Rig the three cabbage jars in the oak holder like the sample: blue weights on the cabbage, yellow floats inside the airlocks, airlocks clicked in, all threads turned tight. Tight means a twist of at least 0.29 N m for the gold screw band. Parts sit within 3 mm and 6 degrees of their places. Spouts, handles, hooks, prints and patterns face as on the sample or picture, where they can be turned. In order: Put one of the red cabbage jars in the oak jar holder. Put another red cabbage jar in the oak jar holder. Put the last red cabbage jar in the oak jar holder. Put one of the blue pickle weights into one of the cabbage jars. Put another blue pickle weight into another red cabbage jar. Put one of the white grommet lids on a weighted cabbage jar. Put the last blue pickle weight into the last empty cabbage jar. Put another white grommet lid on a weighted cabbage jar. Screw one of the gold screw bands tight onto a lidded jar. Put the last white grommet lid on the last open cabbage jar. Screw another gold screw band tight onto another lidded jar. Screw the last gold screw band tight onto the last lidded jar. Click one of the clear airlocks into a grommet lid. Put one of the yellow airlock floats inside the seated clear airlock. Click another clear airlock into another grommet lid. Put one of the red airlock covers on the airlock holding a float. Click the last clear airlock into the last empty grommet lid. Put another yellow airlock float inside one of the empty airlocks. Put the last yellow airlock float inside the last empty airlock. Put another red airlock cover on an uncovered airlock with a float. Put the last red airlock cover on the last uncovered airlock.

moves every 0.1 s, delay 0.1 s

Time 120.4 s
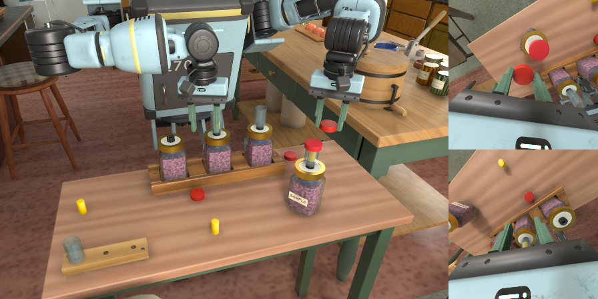C533 R486607433501600500401501512045e409556429 L561601432500600500408500539040e596533500

R460514465 L460480516500489501500
R460514466499500501500e467505506 L458483517500489501500e486481497
R461514467e470504507 L458487517501490500500e484481496
R461515466e472507508 L457490518501490500500e482483494
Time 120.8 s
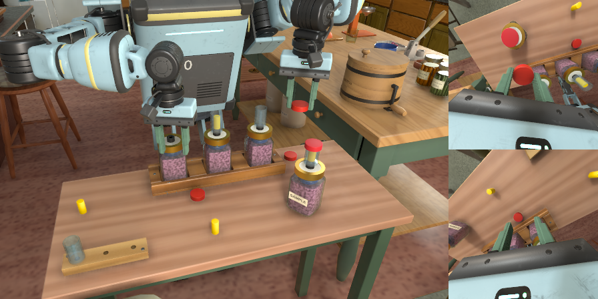C533 R469613417500600500401500512045e392559430 L544592439500600500403500524040e591525500

R461516465e474509508 L456494518500489501500e485493490
R461515466e478507508 L455496517500488501500e485496488
R461516467 L456501518501488501500e480492487
R461515466 L456503518500488501500
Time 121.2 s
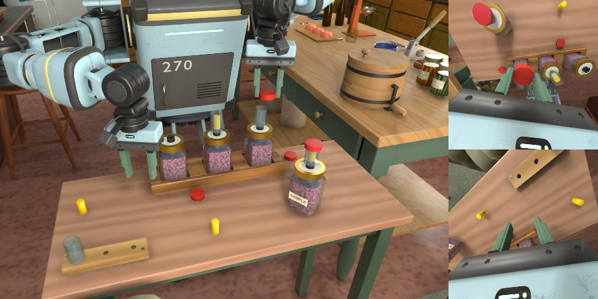C533 R451620402500600500401500512045e381563434 L524589447501600500400501507040e583520496

R461515466 L456507518500487500500
R461516467500500501500 L458513517500485500500
R461516466 L462519515500484501500e469492487
R462516467 L467525513500483501500e469494487
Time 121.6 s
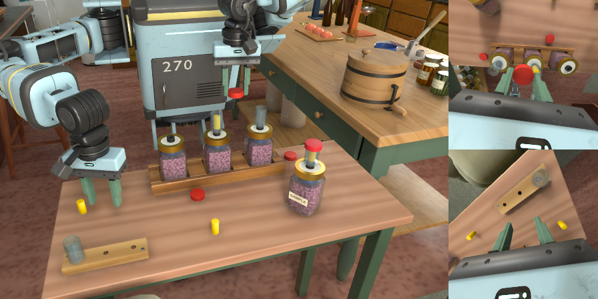C533 R434626387500600500401500512045e375566437 L505592455501600500401501487040e571515490

R469513474 L478524509500485501500
R480508482 L490518504500489501500
R491505491 L498511501500494500500
R497501497 L501504501500498500500
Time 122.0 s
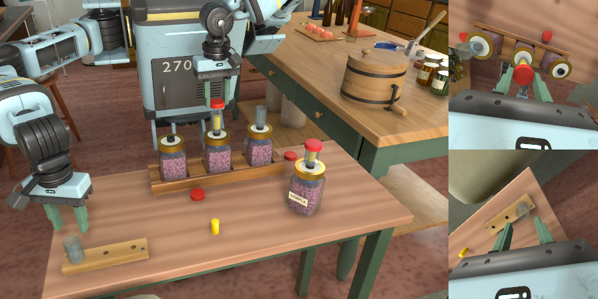C533 R421632376500600500401500512045e374569437 L495602459500600500406500466040e561514485

hold
hold
R502506498 L500504499
R502514496 L500508499
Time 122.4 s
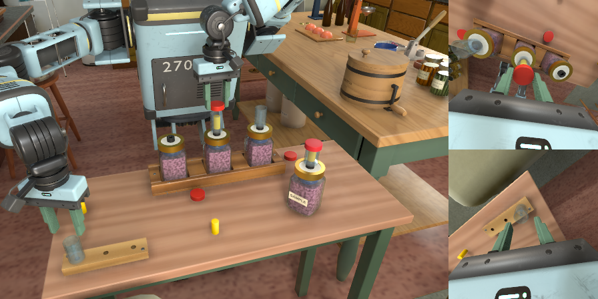C533 R420632375500600500401500512045e374569437 L495603460500600500407500464040e561514485

R502524496 L500510499
R502530497 L500509500
R501527499 L500509500
R500518500500500500475 L500509499
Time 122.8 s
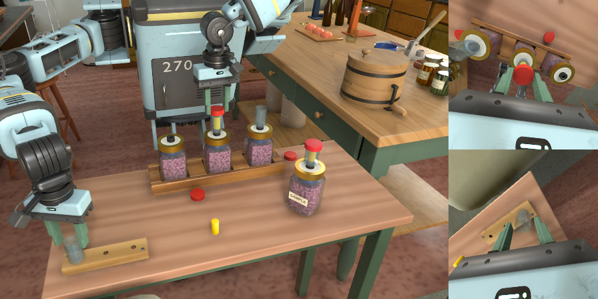C533 R421642373500600500401500512045e377573436 L495606459500600500407500464040e560516483

R500508500 L500509499
R500503500 L501508500
L501506500
hold
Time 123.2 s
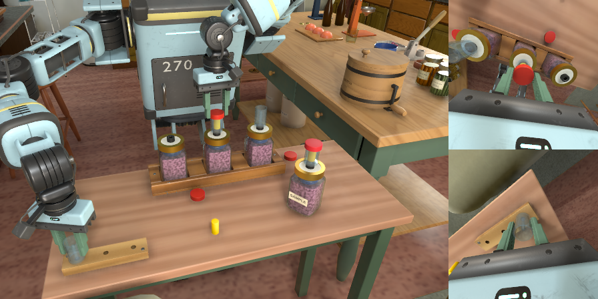C533 R421646373500600500401500512032e378575436 L495609459500600500407500464040e559517482

L501502499
L501500499e500499501
Le500497502
hold
hold
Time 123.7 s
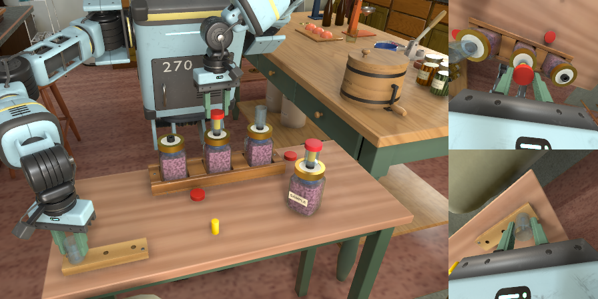C533 R421646373500600500401500512032e378575436 L495609459500600500407500464040e559517483

L500500500500500500514
hold
hold
hold
